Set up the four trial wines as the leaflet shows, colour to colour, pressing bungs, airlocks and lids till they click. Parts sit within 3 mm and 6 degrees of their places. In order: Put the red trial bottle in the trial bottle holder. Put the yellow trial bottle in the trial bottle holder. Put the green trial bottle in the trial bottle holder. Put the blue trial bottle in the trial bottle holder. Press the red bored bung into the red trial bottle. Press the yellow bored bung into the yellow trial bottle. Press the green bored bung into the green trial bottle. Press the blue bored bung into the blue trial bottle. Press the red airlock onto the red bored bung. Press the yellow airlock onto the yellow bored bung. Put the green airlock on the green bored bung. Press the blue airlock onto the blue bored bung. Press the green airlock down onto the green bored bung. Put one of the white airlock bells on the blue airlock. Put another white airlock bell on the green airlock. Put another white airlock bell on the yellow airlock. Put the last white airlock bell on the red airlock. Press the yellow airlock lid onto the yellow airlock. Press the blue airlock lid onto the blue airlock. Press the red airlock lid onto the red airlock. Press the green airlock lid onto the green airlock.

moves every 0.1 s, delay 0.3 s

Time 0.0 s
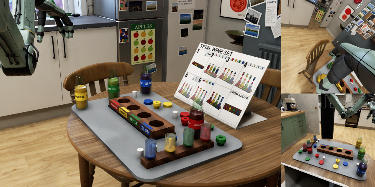C520 R404560581500600500556500583115t519487648i527625649m505626650r484626645e399564493

hold
R503498499
R508496498
R518495497500501500500
R530496495500502500500
R541497493500503500500
R549500491500503500500
R553502490500503500500
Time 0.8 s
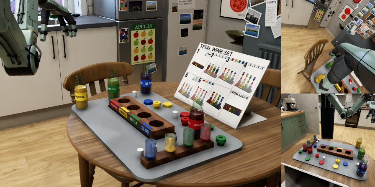C520 R412558579500600500557500582115t519487648i527625649m505626650r484626645e403564493

R553503490500503500500
R552502488500504500500
R551502485500504500500
R550503483500503500500
R550503480500503499500
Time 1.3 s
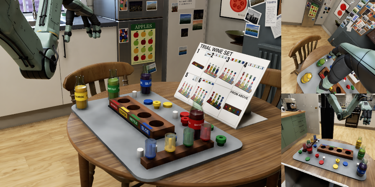C520 R440559574500600500562500579115t519487648i527625649m505626650r484626645e418566491

R549503477500504499500
R547503476500504500500
R546503474499503500500
R545503471499503500500
R545503470500504499500
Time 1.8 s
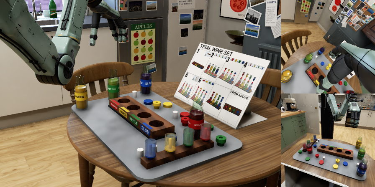C520 R464560564500600501566500575115t519487648i527625649m505626650r484626645e429568486

R544502470500504499500
R544503470500503500500
R544503470500503500500
R544503469500504500500
R544503469500504500500
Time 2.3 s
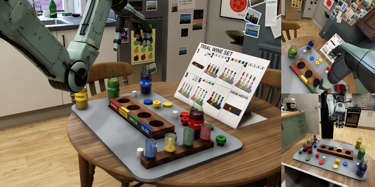C520 R491562547500600500571500570115t519487648i527625649m505626650r484626645e445571476

R544503470499503499500
R544502470499503499500
R544502470500504500500
R544503469500504500500
R544504470500503499500
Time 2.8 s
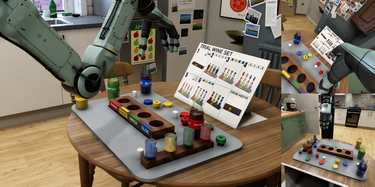C520 R516564530500600500575500566115t519487648i527625649m505626650r484626645e457571466

R544503470500503499500
R540503472500503499500
R535504475500503499500
R527504482500503499500
R517503489
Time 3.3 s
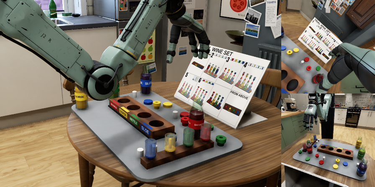C520 R538565515500600500579500561115t519487648i527625649m505626650r484626645e466569459

R508502494
hold
hold
hold
R500500500
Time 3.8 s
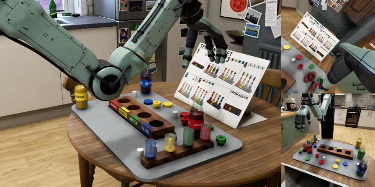C520 R548567507500600500581500559115t519487648i527625649m505626650r484626645e471567454

R501500499500501500500 B500500501
R502500498 B500500504
R502500497 B500500506
R502500497 B500500508
R503500495500501500500 B500500511
R505499492500502500500 B500500513
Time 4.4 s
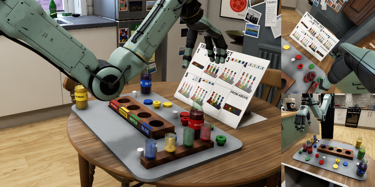C520 R548567508500600500581500559115t519487648i527625649m505626650r484626645e471567454

R507499490500502500500 B500500515
R509500488500502500500 B500500516
R510500486500503500500 B500500518
R511500484500503500500 B500500519
R512500482500503500500 B500500520
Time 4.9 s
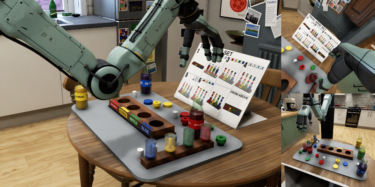C520 R546567511500600500580500561115t519487648i527625649m505626650r484626645e470567456

R514500480500504500500 B500500521
R515500480500504500500 B500500523
R515500479500504500500 B500500523
R515500479500504500500 B500500523
R516500477499505500500 B500500523
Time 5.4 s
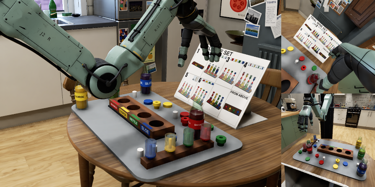C520 R545567512500600500579500561115t519487648i527625649m505626650r484626645e469567457

R517500477499505500500 B500500524
R517500477500504499500 B500500523
R517500477500504499500 B500500523
R516500477500505500500 B500500522
R516499477500505500500 B500500521
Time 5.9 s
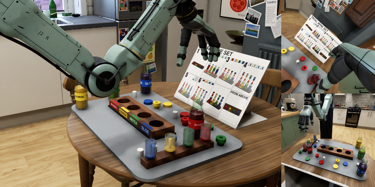C520 R544567514500600500578500562115t519487648i527625649m505626650r484626645e468566458

R516499478500504500500 B500500519
R515500479500504500500 B500500518
R514500480500504500500 B500500516
R513500482500503500500 B500500515
R512500484499503500500 B500500513
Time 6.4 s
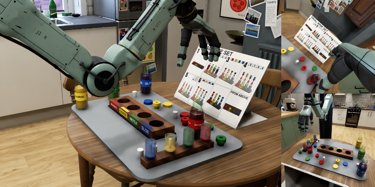C520 R545567513500600500579500562115t519487648i527625649m505626650r484626645e467566457

R510500486499503500500 B500500511
R510500487500503499500 B500500508
R508500488 B500500506
R506499490500502500500 B500500504
R505499492
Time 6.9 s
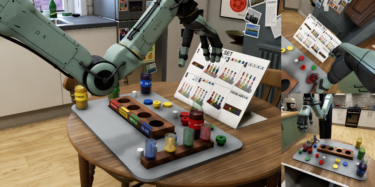C520 R546567511500600500580500561115t519487648i527625649m505626650r484626645e467565457

R505500493500501500500
R503500492500501500500 B503500500
R501500491 B506500500
R499500492 B508500499
R498501492 B509500499
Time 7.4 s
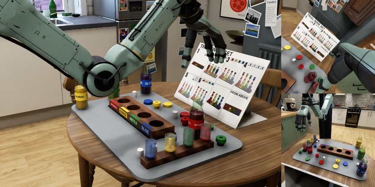C520 R548567508500600500580500559115t519487648i527625649m505626650r484626645e468565456

R497500490 B511500500
R497500487 B513500500
R496500486 B514500500
R496500487 B515500500
R497500486 B515500500
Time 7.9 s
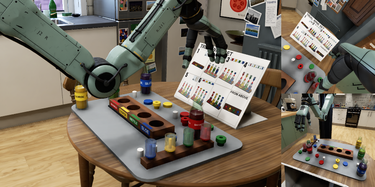C520 R548567507500600500581500559115t519487648i527625649m505626650r484626645e469567457

R497500485 B515500500
R496500485 B515500500
R496500485 B515500500
R497500487 B514500500
R497500488 B513500500
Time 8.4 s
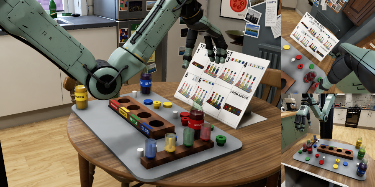C520 R548567507500600500581500559115t519487648i527625649m505626650r484626645e469569461

R497500489 B512500500
R498500491 B510500500
R498500493 B507500500
R499500494 B505500500
R499499496
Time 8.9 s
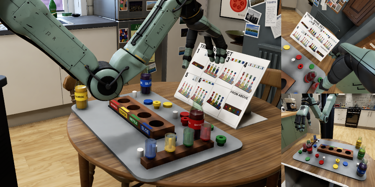C520 R548567508500600500581500559115t519487648i527625649m505626650r484626645e470571464

hold
hold
hold
hold
Ri501500500m501500500r500485501
Ri502500500m502500500r500454492
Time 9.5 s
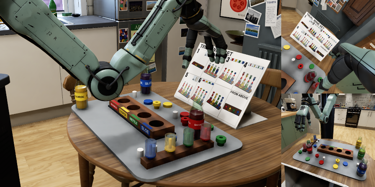C520 R548567507500600500581500559115t519487648i527625649m505626650r484626645e470572465

Ri503500500m502500500r502428461
Rm502500500r503440441
Rr503470448
hold
Rr500499492
Rt500501500i500497501m500499500r500501495
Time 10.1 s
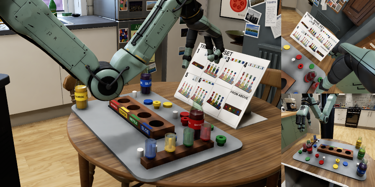C520 R548567507500600500581500559115t519487647i530625649m508626650r486550599e471572465

R500504500t500504501i500493501m500496500r500501496
R499509500t500507501i500490501m500492500
R499522500t500509501i500490500m500490500
R499537501t500511500i500490499m500489500
R499546501t500511500i500490500m500489500
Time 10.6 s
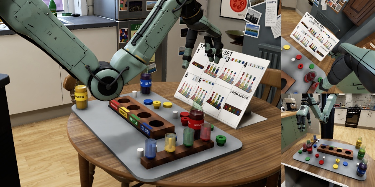C520 R548568507500600500581500559115t520489648i530622650m508625650r487549581e470572465

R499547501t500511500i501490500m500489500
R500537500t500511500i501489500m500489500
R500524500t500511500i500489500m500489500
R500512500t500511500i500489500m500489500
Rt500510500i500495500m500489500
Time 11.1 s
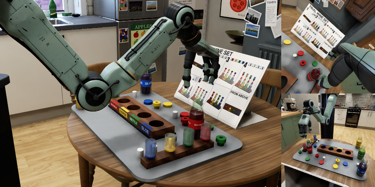C520 R548587508500600500581500559083t520504649i530605650m508608650r487549580e461579462

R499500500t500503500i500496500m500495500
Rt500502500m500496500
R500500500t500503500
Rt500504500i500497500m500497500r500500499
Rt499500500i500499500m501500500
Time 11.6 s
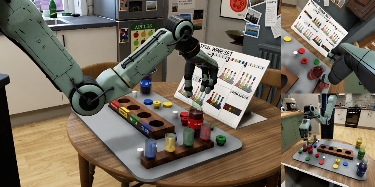C520 R548594508500600500581500559054t520519649i531592650m508592650r487549580e457582461

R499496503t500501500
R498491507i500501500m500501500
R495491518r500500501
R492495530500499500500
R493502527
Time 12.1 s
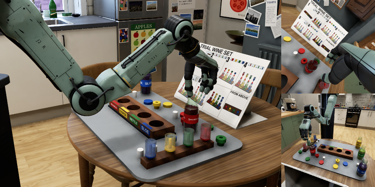C520 R548594508500600500581500559050t519521649i531589650m509590650r487549579e458582461

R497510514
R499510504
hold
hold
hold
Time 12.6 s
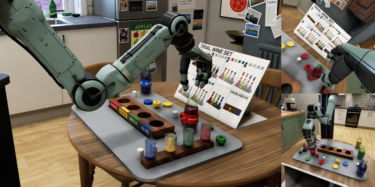C520 R545593519500600500580500560049t520522649i531590650m508590650r487549580e457581466

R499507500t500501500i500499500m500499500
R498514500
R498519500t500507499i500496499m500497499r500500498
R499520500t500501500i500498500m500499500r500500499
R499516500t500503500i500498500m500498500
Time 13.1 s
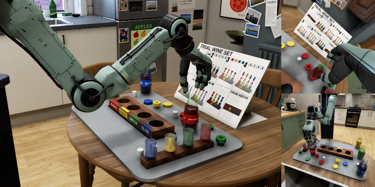C520 R545596519500600500580500560049t520522649i531590650m508590650r487549580e455582465

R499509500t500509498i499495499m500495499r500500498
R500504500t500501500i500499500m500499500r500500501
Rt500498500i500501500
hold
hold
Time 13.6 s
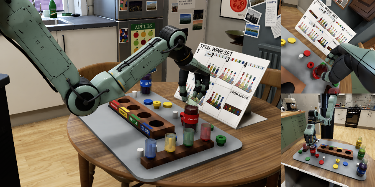C520 R544604519500600500580500560040t520527648i531586650m508587649r487549579e453583464

Rt500501500i500499500m500499500
Rt500504500i500496500m500496500
hold
Rt500503500i500496500m500496500
Rt500503500i500496500m500495500
Ri500496500m500501500
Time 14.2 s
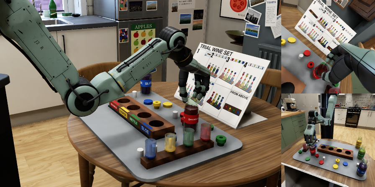C520 R544604519500600500580500560040t520527648i531585650m508586650r487549580e453584464

Rt500503500i500496500
Rt500503500i500496500m500502500
Rt500503500i500501500
Rt500499500i500499500
Rt501513497i499492498m500493498r500500498
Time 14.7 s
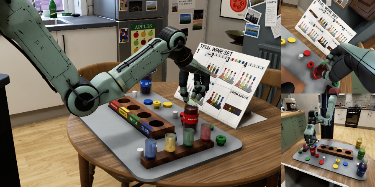C520 R545604519500600500580500560031t520532648i531579650m508584650r487549580e453584464

Rt502527491i498484495m500486495r500500496
Rt504537485i497480493m499482493
R500495500t504533487i497482494m499485494r500500496
R499487500t503526491i498485496m499488496r500500497
R498474501i498484495r500500497
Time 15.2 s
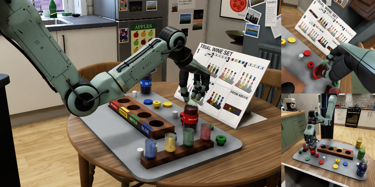C520 R544604519500600500580500560025t519535648i531578650m508581649r487549577e453584464

R495464505500499500500t504530489i498482494m500486495r500501497
R485460514500497500500t505534487i497480494m500484494r500501497
R474464522500495500500t505535486i497479493m500483493r500501497
R466475529500494500500r500501497
R462487533500493500500r500501497
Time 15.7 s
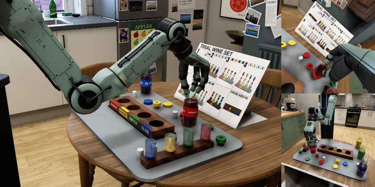C520 R543595520500600500580500560025t519536648i531578650m507581649r487549573e455582466

R460496535499492501500
R459499535500492501500
R460501535500492500500
R460502534500492500500
R459502534500493501500
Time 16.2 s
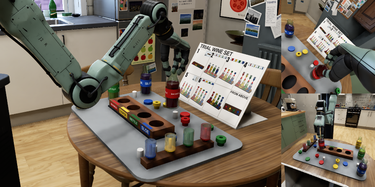C520 R525584535500600500572500569024t519536648i532577650m508581649r487551568e452581474

R459502535501493501500
R460502535501492500500
R460502534500492500500
R460502533500492501500t506536485r500501499
R461503533501493501500
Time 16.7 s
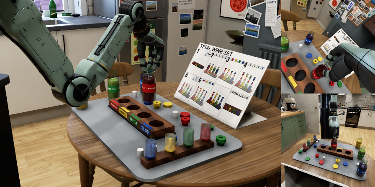C520 R503586555500600499562500578024t519536648i532577650m508581649r487551568e442583480

R465504530501494500500
R472505524501494500500
R484507514
R494509505
R499505500
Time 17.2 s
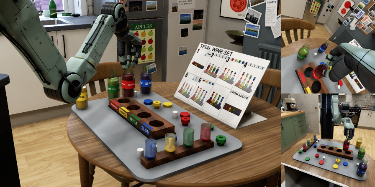C520 R482588573500600499551500586024t519536648i532577650m508581649r487552567e435583486

hold
hold
hold
R502504499
R504509499
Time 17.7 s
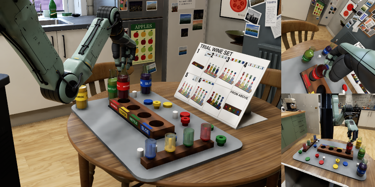C520 R478592577500600500548500588024t519536648i532578650m508581649r487552567e432584486

R503510499
R500508499
R499509499
R500511500
R500511500
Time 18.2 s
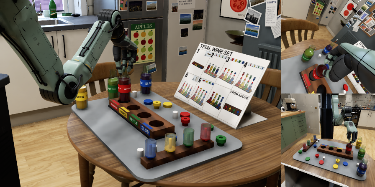C520 R479595576500600500548500588024t519536648i532578650m508581649r487552567e432584485

R500510500
R500507499t507536485i496479492
R500504500
R500501500
hold
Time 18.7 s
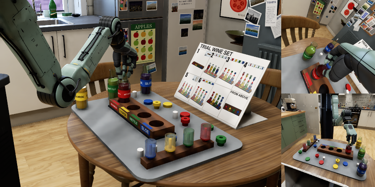C520 R478602576500600500548500588024t519536648i532578650m508581649r487552567e430586482

hold
R500501500t504528490i497484494m500488495
R500500500t501510498i499494499m500496499
Rt500499500i500501500m500501500
R500499500
R500496500i500501500m500501500
R500492500t500500499i500501500m500501500
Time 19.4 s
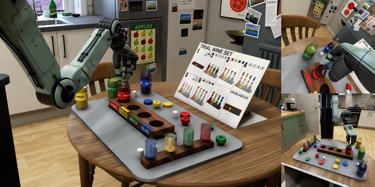C520 R478603576500600500548500588026t520535648i532578650m508581649r487552567e430586482

R500488500t500498500i500503500m500503500
R499485500t500493500i499508500m500507500r500499504
R491480500499499500500t500488500i499510499m500510500r500498506
R480476500t500491500r500499507
R465480501500498500500i500504500m500503500r500499507
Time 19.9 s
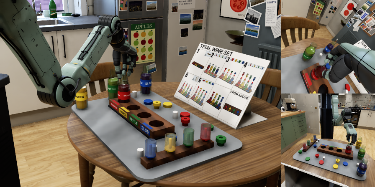C520 R478599576500600500548500588032t520532648i532581650m508584649r487552567e431586483

R453488500500497500500m500499500r500499506
R448495500499497500500r500498505
R446500500499497501500r500499503
R446503500500497501500t499500501
R448504500500497501500
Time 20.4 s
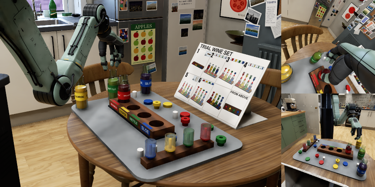C520 R461589576501600500545499589050t520522648i531591650m508591649r487549578e427585485

R453504500
R462506499499498500500t500501500
R478509500
R492511500500499501500
R499507500
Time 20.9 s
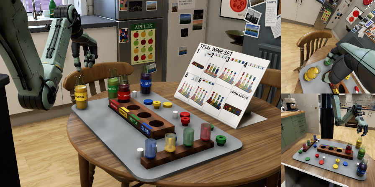C520 R434591576501600500541500591050t519521649i531591650m508591649r487548580e415589482

R501502500
hold
hold
R500506500t500502500i499498500m500499500
R501513500t500501500i499499500m500501500
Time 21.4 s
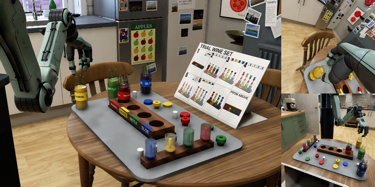C520 R430594576500600500540500592050t519522649i531591650m508591649r487548580e413590479

R502518500t500508499i499496500m500497500r500500499
R501519500t500501500i500499500m500499501r500500501
R500515500t500501500m500500501r500500501
R500509500t501508499i500495499m500496499r500500498
R500505500t500499500i500499500m500498500r500500499
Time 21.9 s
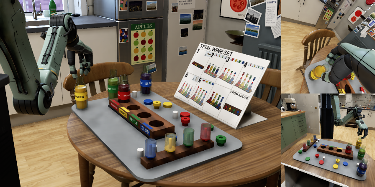C520 R431601576500600499540501592042t520527648i530588650m508589650r487548579e412591476

Rm500498500
Rr500500501
Rr500500501
Rt500501500i500498500m500498500
Rt500505500i500495500m500495500
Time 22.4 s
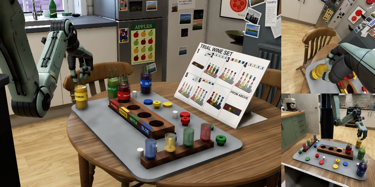C520 R431604576500600500540500592042t519526648i530587650m508587650r487548579e412591474

Rm500495500
Rt500505500i500495500m500495500
Rt500504500i500495500m500495500
Rt500504500i500495500m500495500
Rt500504500i501500500m500494500
Rt500507499i500496499m500497499
Rt502522494i499489497m500491496r500500497
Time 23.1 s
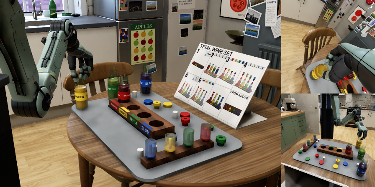C520 R431604576500600500540500592031t520531649i530581650m508581650r487548580e412591474

Rt503534487i497482494m499484492r500500496
R500499500t503526491i498486496m499487494
R500494500t503528490i498484495m499485494r500500496
R501488499m500485494
R508481494t503532488i497482494m500483493r500500497
R517477487t504536486i497480494m499481492r500501497
